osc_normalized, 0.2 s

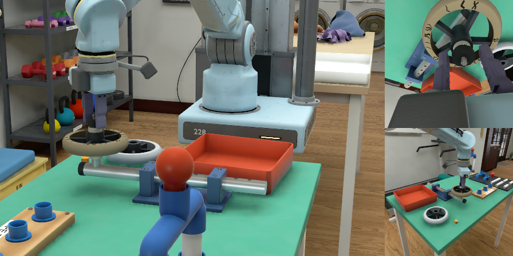R 702 -91 915, 0 0 -100, -64 -77 0, 39. Camera 1704 361 1198, -93 -26 -26, -27 96 1

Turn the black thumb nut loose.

[0.027, -0.040, 0.001, -0.001, 0.000, -0.709, -0.08]
